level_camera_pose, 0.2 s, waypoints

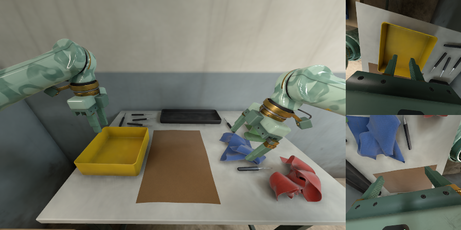R 231 278 284, -30 95 11, -3 11 -99, 110. L -253 243 326, -1 100 0, 0 0 100, 33. Base. Head 0 32. Camera 1243, 0 52 85, 100 0 0
R558569321470595511497511401110 L437561331499600500500500600033 B500500500 E500500

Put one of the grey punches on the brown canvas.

R565568317488599504501504400110 L437561332500600499499501600033 E499500
